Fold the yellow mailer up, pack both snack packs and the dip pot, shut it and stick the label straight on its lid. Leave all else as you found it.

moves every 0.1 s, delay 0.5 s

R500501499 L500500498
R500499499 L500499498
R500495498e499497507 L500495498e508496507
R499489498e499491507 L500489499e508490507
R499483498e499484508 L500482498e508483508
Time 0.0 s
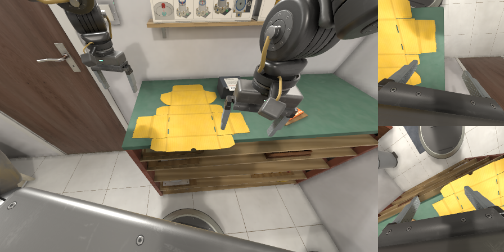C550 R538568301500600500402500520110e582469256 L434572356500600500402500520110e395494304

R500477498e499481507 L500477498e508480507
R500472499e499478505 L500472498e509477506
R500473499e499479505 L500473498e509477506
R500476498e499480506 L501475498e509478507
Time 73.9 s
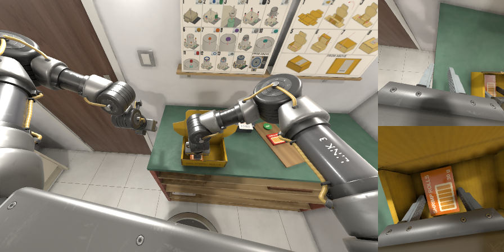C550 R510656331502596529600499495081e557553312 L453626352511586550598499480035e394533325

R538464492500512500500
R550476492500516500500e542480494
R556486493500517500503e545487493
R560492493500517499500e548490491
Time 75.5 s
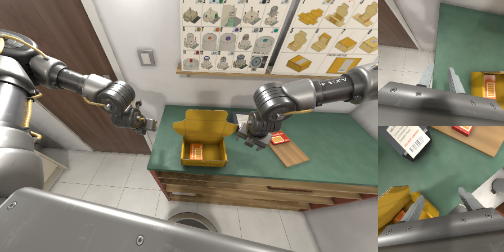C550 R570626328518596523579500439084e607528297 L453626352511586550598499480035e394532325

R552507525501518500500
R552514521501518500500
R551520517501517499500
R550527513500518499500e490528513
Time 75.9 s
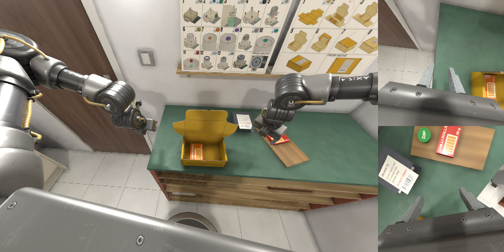C550 R591626338523596518563499423087e617529292 L453626352511586550598499480035e394532325

R544529509500516499500
R529521505501510499500
R511509501501504500500
hold
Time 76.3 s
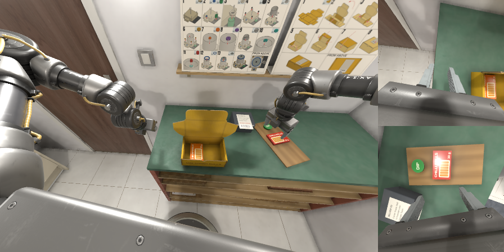C550 R612629348526596512543499410087e621534290 L453626352511586550598499480035e394532325

hold
hold
R499501498
hold
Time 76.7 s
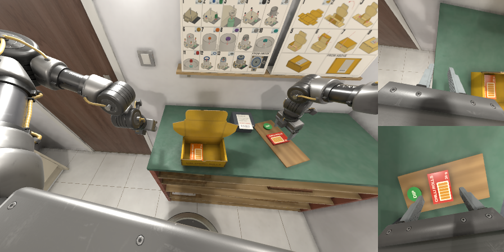C550 R629639352528596506523499403087e620543293 L453626352511586550598499480035e394533325

R499502498
hold
R498501498
hold
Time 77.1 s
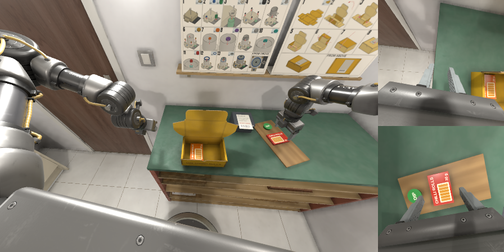C550 R629639353528596506523499403087e620543293 L453626352511586550598499480035e394533326

hold
hold
R500516499501501499500
R499531499e489532511
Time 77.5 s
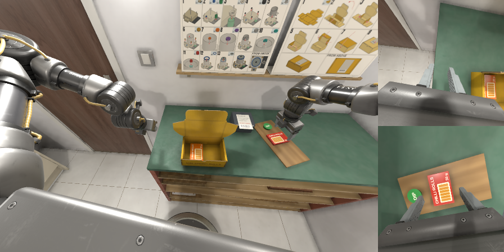C550 R629639353528596506523499403087e620544293 L453626352511586550598499480035e394533325

R499536499e488537511
R500530498500501500500
R500522497
R500515497
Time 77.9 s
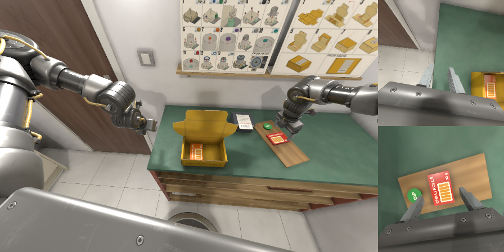C550 R629640353528596506523500403087e620544293 L453626352511586550598499480035e394533325

hold
R500504497
hold
R500501498500500500496
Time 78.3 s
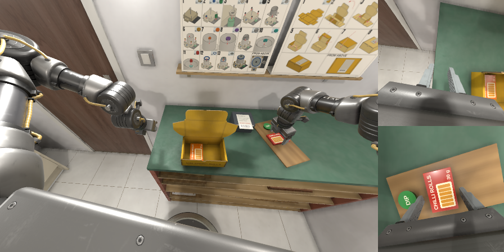C550 R629652353529596506521500402087e618553294 L453626352511586550598499480035e394533325

hold
hold
R499500497500500500496
hold
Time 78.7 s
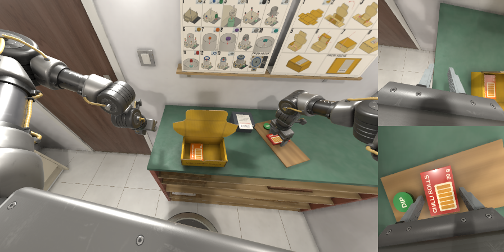C550 R629655354529595506521500402087e618556295 L453626352511586550598499480035e394533325

R499500497500500500496
hold
R500500498500500500496
hold
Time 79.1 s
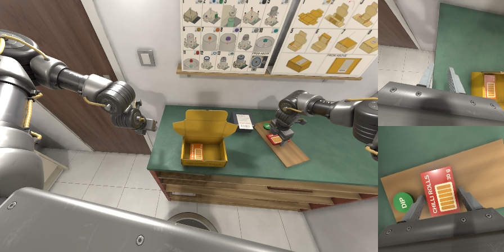C550 R629655354529595506521500402079e618556295 L453626352511586550598499480035e394533325

R500500498500500500496
hold
hold
R499499497
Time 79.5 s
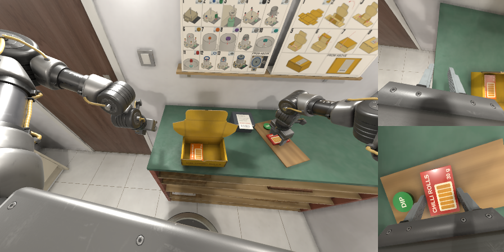C550 R629655353529596506522500402071e618556295 L453626352511586550598499480035e394533325

R499490497500500500496
R498478497
R492464495500496500500
R487457493500492500500
R488467494500492500500
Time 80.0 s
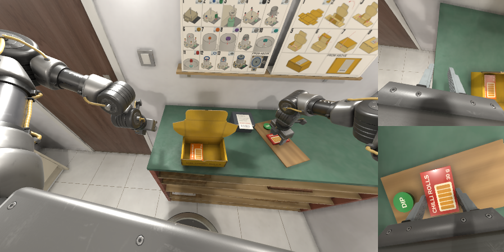C550 R629655354529596506522500402069e618556295 L453626352511586550598499480035e394533325

hold
hold
R500501499
hold
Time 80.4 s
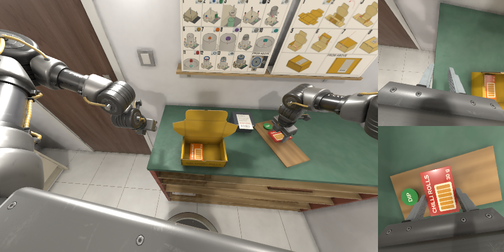C550 R627645353529595508525500403069e620551293 L453626352511586550598499480035e394533325

hold
hold
R500499497
R500499497
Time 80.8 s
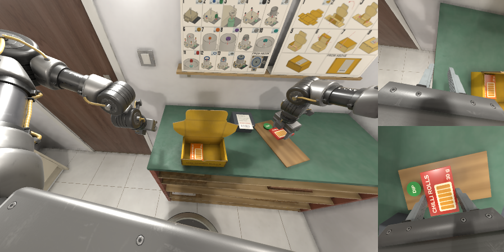C550 R625639352528596509530500405069e622545292 L453626352511586550598499480035e394533325

hold
hold
hold
R487482491500493500500
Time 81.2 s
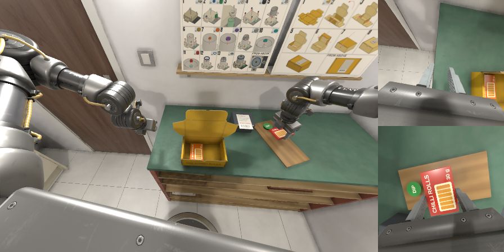C550 R625639352528596509530500405069e622545292 L453626352511586550598499480035e394533326

R473466484500487500500e501474495
R460464474500483500500
R454476465499483500500
R451489461499484500500
R451496460499484500500
